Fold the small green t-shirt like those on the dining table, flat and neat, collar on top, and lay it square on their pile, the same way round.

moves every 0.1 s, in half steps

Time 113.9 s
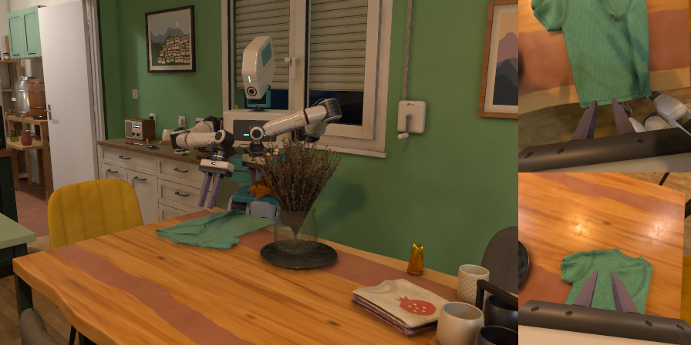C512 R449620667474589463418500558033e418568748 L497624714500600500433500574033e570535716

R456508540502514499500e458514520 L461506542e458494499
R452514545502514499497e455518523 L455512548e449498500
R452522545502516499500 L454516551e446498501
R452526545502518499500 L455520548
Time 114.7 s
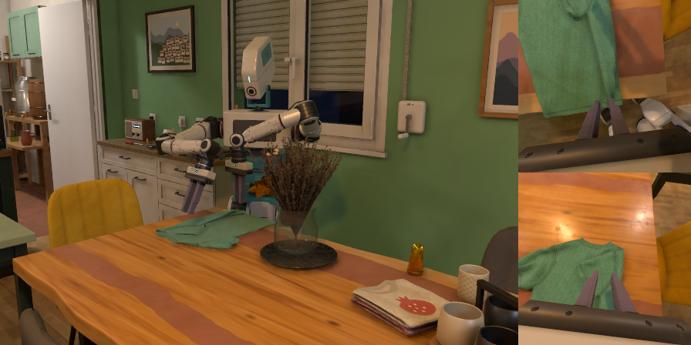C512 R430632685468590470433500574030e400575758 L479634733500600501432500574018e548537716

R479544520 L479544520
R486542515 L486542515
R494532508 L492532507
R498524501 L498522501
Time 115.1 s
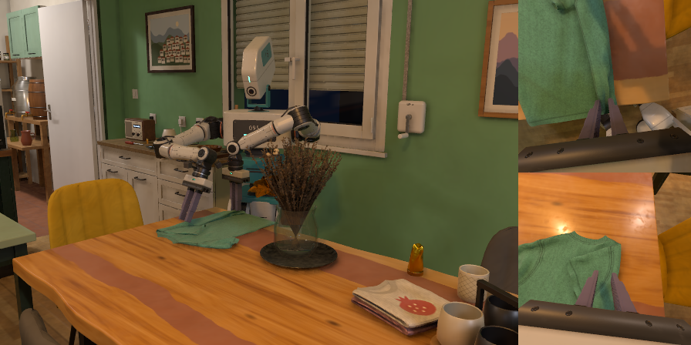C512 R428640688468590470433500574030e397579762 L476643735501600500432500574018e541542716

R500522500 L500518500
R500526500 L501520502
R500524500 L500520500e496506499
R500520500 L500518500e492500502
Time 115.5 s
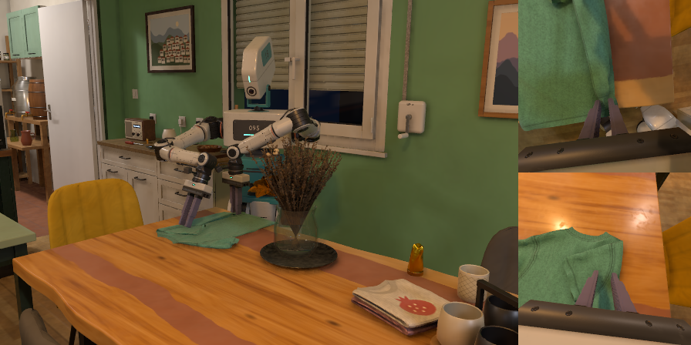C512 R427645688468590470433500574030e398582762 L477647735500600501433500574018e540544715

R500512500 L500510500e496500501
L500504500500500500504e498500501
R497502503 L499504503e499506498
R492502509 L496504506500500500507e497506499
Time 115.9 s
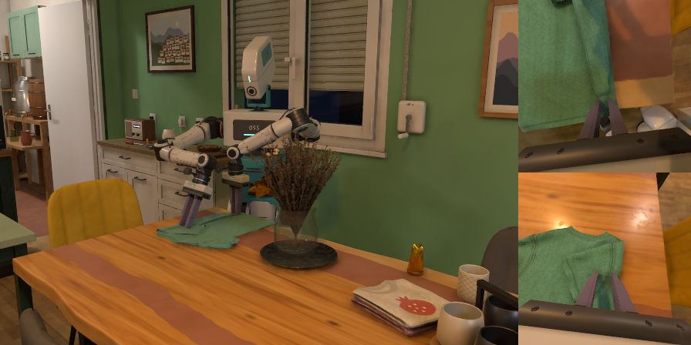C512 R427646688468590470433500574030e397582762 L476647736500600500433500574018e540544716

R489504512 L494504508e492502502
R491502511 L493504511500500500506
R489502512 L495504510
R489502512 L494504508500502500504
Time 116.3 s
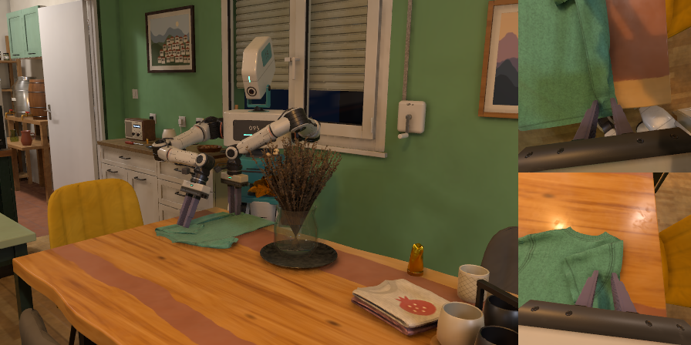C512 R425646691468590470433500574030e395582765 L475647737500600500433500574032e538544716

R491502511 L495504510
R491502511 L495504510
hold
hold
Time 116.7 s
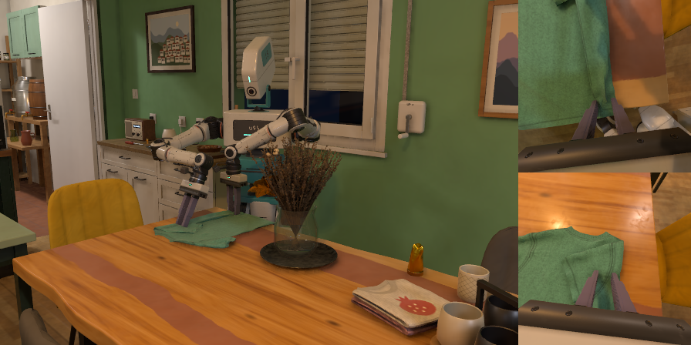C512 R424646692468590470433500574030e393582766 L474647739500600500433500574032e536544717

R498502501
hold
L499502503
R495502504 L496502506
R492502509 L493502511
R489504512 L490502514
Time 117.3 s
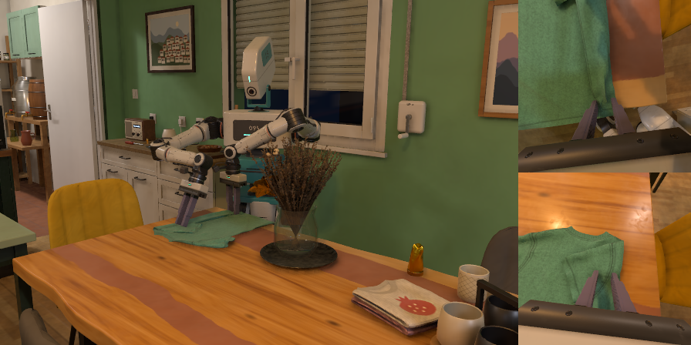C512 R423646693468590470433500574030e392582767 L473647740500600500433500574032e535545717

R486504515 L489502516
R485504518 L487502519
R485504518 L485502520
R483504518 L485502520503498501500
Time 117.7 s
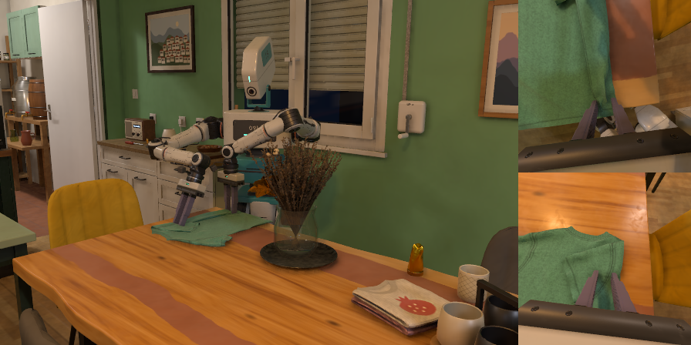C512 R420646697468590470433500574030e389582770 L470647743500600500433500574032e532545718

R483504520 L485502520
R485504518 L487502519
R486504515 L489504518
R488504514 L489504516
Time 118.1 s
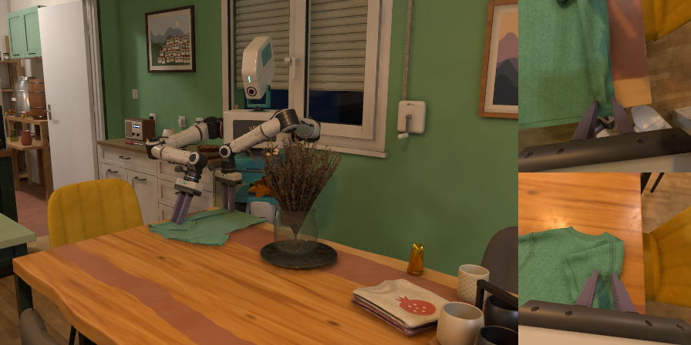C512 R417646700468590470433500574030e386582774 L468647747500600500433500574032e529545719

R489502512 L490500514
R494488506 L494486508
R498472501 L499472503
R501460497 L502462499
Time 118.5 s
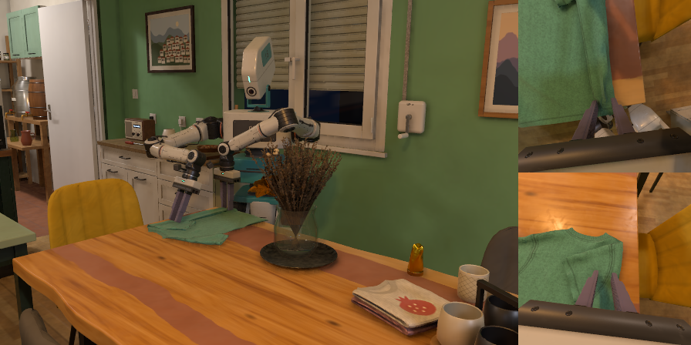C512 R415643702468590470433500574030e384580775 L466644749500600501433499574032e528544720

R503454497501500502500 L501458497
R506456494 L504462494
R509458489500496500500 L510468491
R517460482500494500500 L515470482
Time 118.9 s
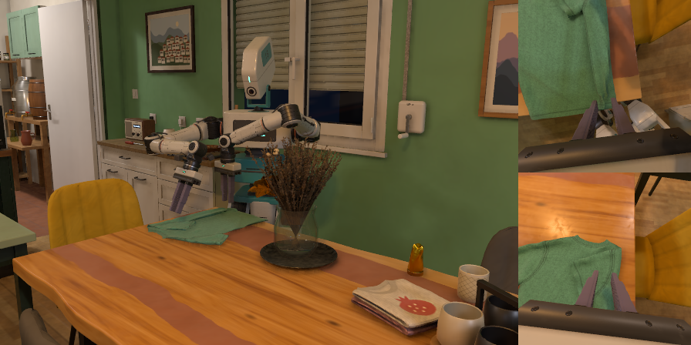C512 R417633701468590470432500573030e385576773 L468636748499600501433499574032e532540720

R527462472499492503503 L525472473e534478493
R536462461499492503500e527488466 L536474461
R541464453498492501500e537492458 L542476455
R548468448498490501500 L546478447
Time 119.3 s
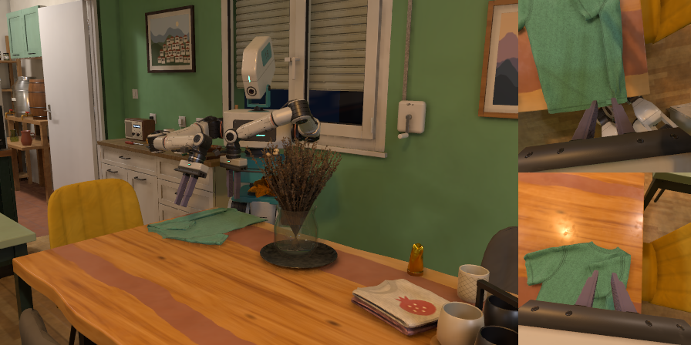C512 R424625693469589467427500569030e391573766 L475630740499600501433499574032e542536717

R550472448499490503504 L549482444
R550482448499490503500 L549488444
R549490450496490501500 L544492448
R546496455496488501500 L539498453
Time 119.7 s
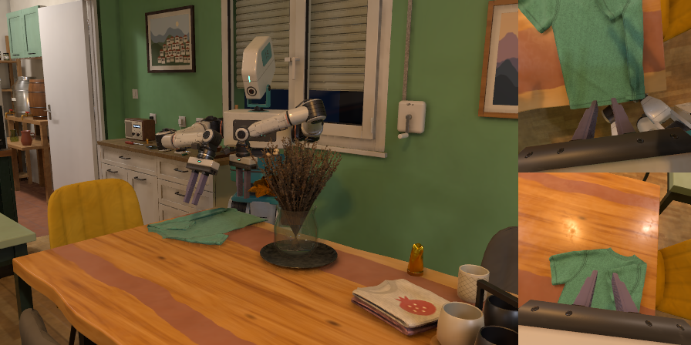C512 R436621681470589464422499563034e402570757 L485626728499600501433499574032e557536715

R546498460496486501500 L536504457
R544502462496486501500 L534508457
R543504465496488501500 L531512460e529504499
R540506468498488501500 L528514463
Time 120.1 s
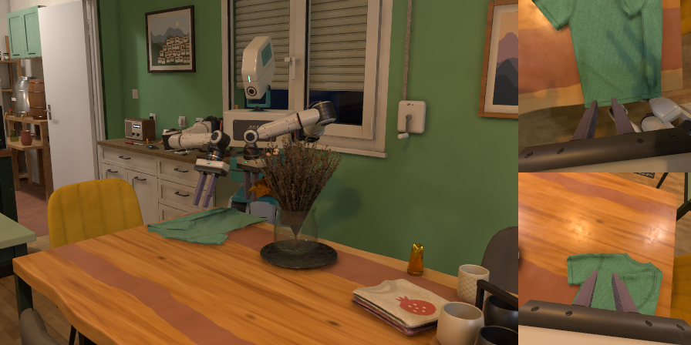C512 R446621673473587460416500555034e410570752 L493628718499600501433499574032e565538714

R537506471498490501500 L525514467
R534508476498492501500 L522514472
R529508480498492501500 L517514475
R517506488 L510508486
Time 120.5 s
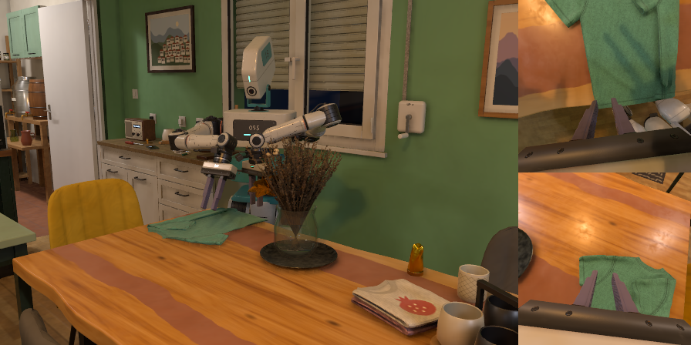C512 R454622667475587457413499549034e417570749 L498631712499600501433499574032e570540714

hold
hold
hold
hold
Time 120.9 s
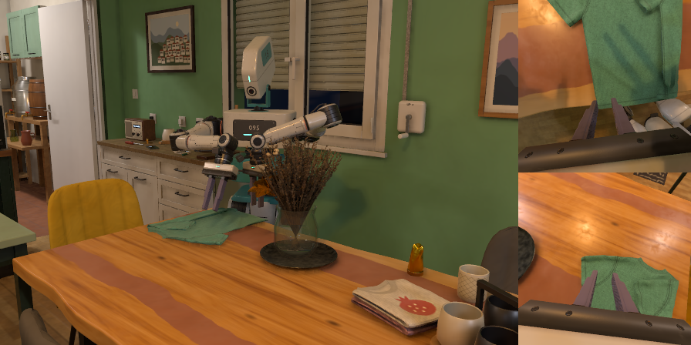C512 R454623667475587457413499549034e417570748 L499631711499600501433499574032e570540714

R504506488500496500500 L500506500
R508512474500490500500 L502512499
R512518467502488499500 L504518499
R513522464501488497500 L504518501
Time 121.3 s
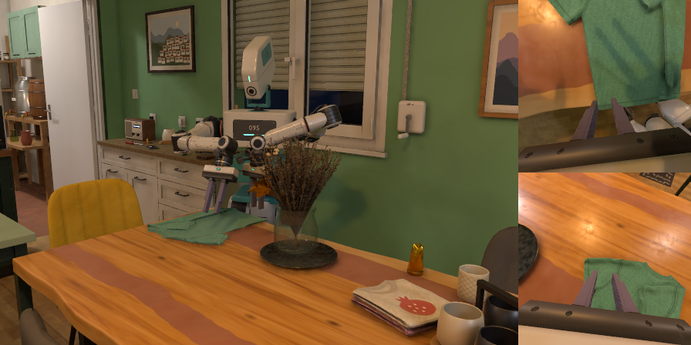C512 R456625662478587456410499543034e420570747 L499634711500600501433499574032e570541714

R513526464501486497500 L504520501499500498500
R512530465502484499500 L504522499
R513534468502486499500 L504524499
R513536475499488498500 L504522499
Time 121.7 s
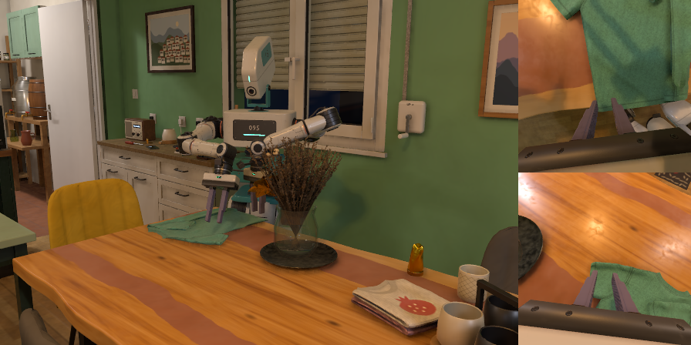C512 R459632654484588456406500533034e427573746 L500639711501600501433500574032e570544713

R510538478499490498500 L504520501498500501500
R506538481500494500500 L502518499
R506536487500496500500 L502516499
R504530492498496501500 L502514499
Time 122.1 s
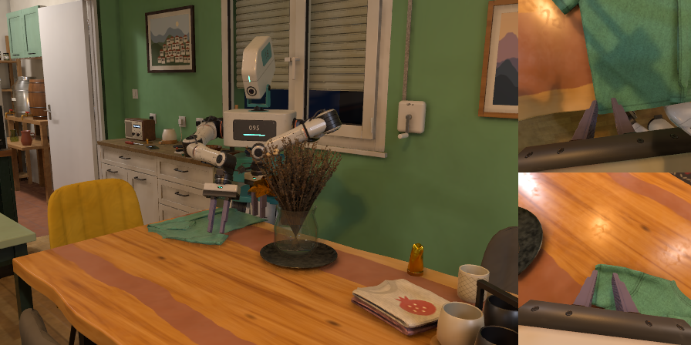C512 R461640650487589455404500528034e432576745 L501643711500600500433500574032e570546713

R501522496 L502512499
R499516498 L500512500
R502514499 L500514500
R500516500 L500516500e496502499
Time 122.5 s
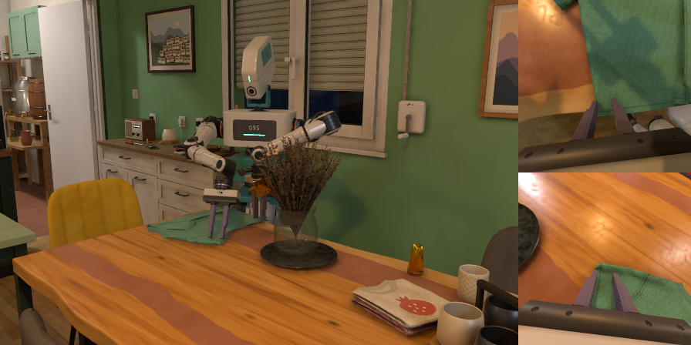C512 R461645650487588454404500527034e433578746 L501646711500600500433500574032e569547712

R500514500 L500516500
R500512500 L500512500
R500508500 L500506500
hold
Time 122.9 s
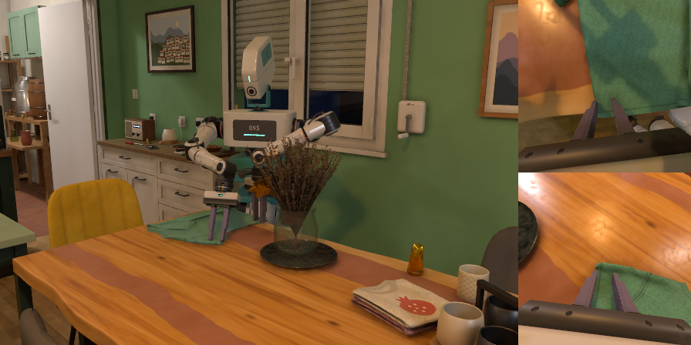C512 R461646650487588454404500527034e433579746 L501648711500600500433500574032e568548712

hold
R498508501
L500506500
R500510500502500499500
R500510500502500499495 L500506500500500500496
R498510501
R496510501502500499490 L499506503500500500491
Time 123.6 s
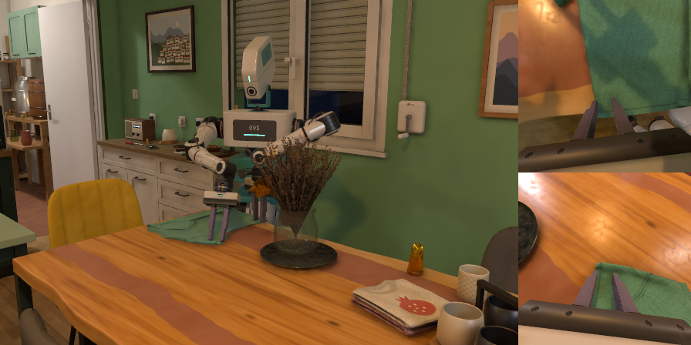C512 R461647650487588454404500527034e433579746 L501648711500600500433500574030e569548712

R496510501502500499490
R494510502502500499490 L499506503501500497497
R494510502502500499497
R494510502501500502494 L499506503500500500497
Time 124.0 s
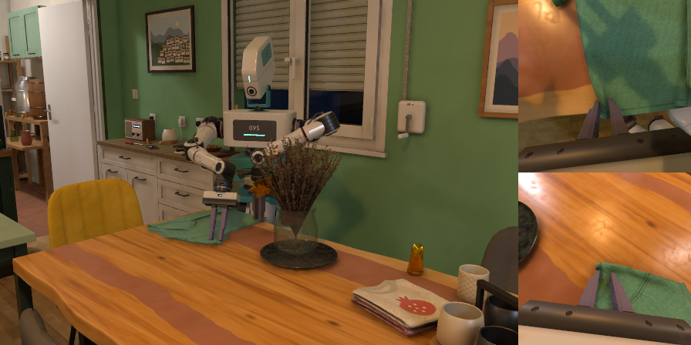C512 R461647650488588454404501526024e432579746 L501648711501600500433500574020e568548712

hold
R494510502502502499490 L499506503500500500497
R494510502
R495510504502500499496 L499506503499500498496
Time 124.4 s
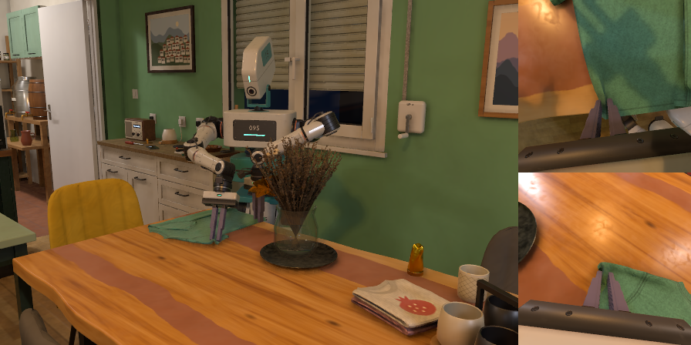C512 R460647650488588454404501527014e432580746 L500648712500600499433500574014e568548712

R495510504
R494510502503500501497 L499506503502500499497
hold
R494510502503500501497 L499506503500500500497
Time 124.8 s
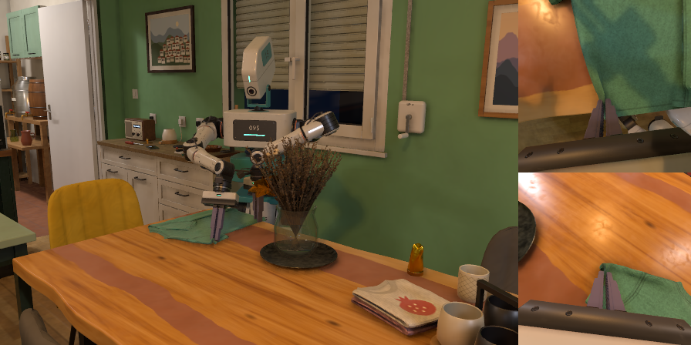C512 R460647650488588454404500527006e431579746 L500648712500600500433500574006e567548712

hold
R495510504 L499506503
R493510504 L499506504
L497506505
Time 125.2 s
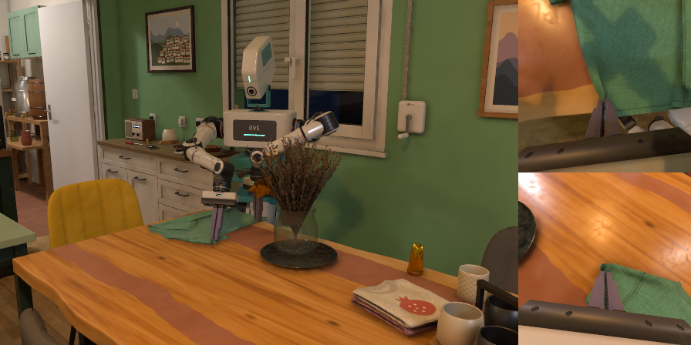C512 R459647650488588454403500526004e431580746 L500648712500600499432501574004e567548712

R494510502
hold
hold
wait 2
R495500504500504500500 L500502500
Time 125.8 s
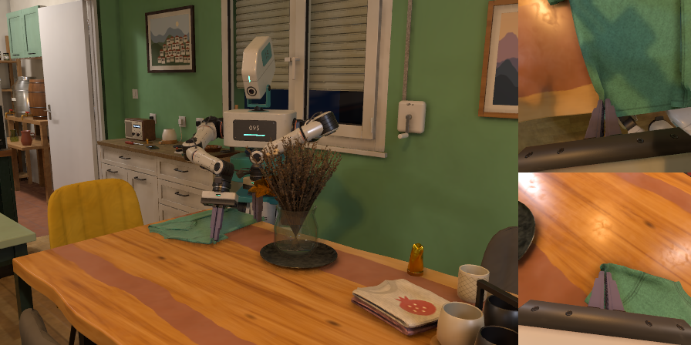C512 R459647650488588454403500526004e431579746 L499648713500600499433501574004e567548712

R492490507500506500500 L500498500
R490484508499506498500
R492482509499506498500 L501496502499500498500
R490484509499508498500e485500505 L501496502
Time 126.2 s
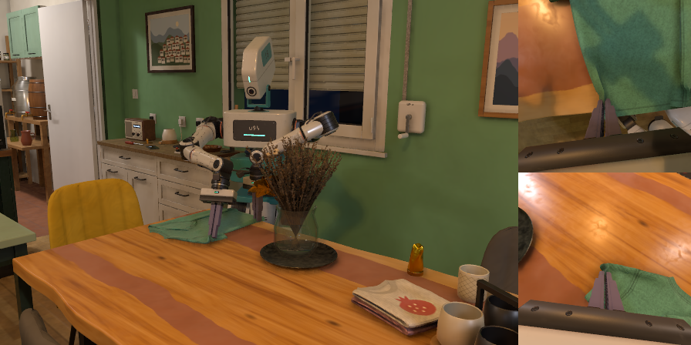C512 R457644652486588454405501531004e427578747 L499647713501600499433501574004e566547712

R489484510499508498500 L498496501499502498500
R485486513499508498500 L498496501
R483484514497508499500 L499496503497500499500
R484484516497510499500 L499496503
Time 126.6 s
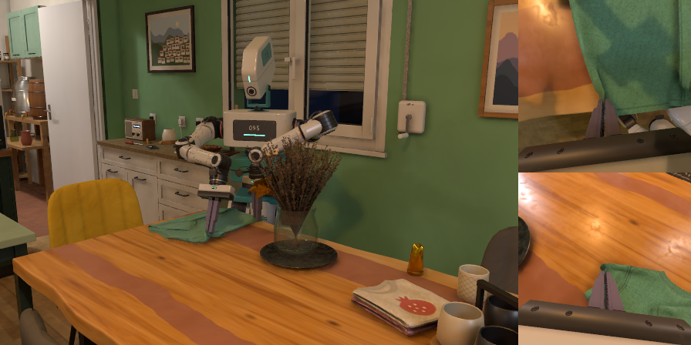C512 R454640655485587454407503536004e422578748 L499646713502600498433503574004e566546712

R484486516499512498500 L499496503497500497500
R483486518499514496500 L499494503496500495500
R482486521497516497500 L497494503494500496500
R480486521497516497500 L497494503494500496500
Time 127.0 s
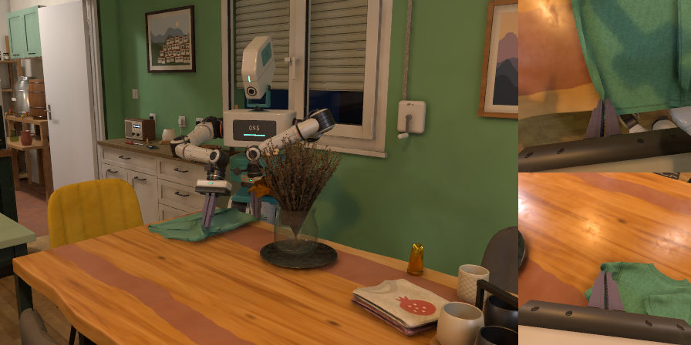C512 R450637659482587454411506546004e417577750 L499645714505600495433507574004e563545712

R480488521497516497500 L497494505494500496500
R478490524497516497500 L496494506496500495500
R479492526499516496500 L494494506496500495500
R479494526499518496500 L492494507494500494500
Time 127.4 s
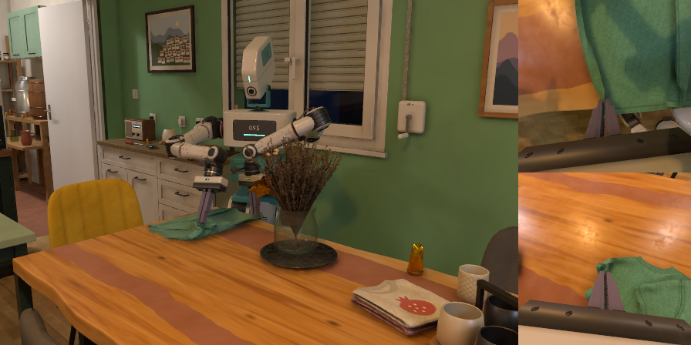C512 R446634663479586454417509555004e411577752 L498644715508599492433511574004e559543713

R477496526497518497500 L492494509492500494500
R477498526497518497500 L492496509492500494500
R477500526497518497500 L492496509494500494500
R477500526497518497500 L490496509494500494500
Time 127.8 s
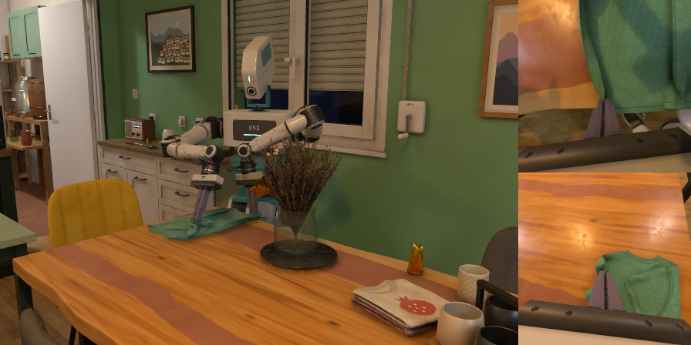C512 R440634670475586455427513567004e406578755 L496642717513598486434520573004e552541714

R477500526497518497500 L489496512491500492500
R477500526497520497500 L489496512491500492500
R477500526496520495500 L489498512492500494500
R476500525499518496500e482512516 L489498512494500494500
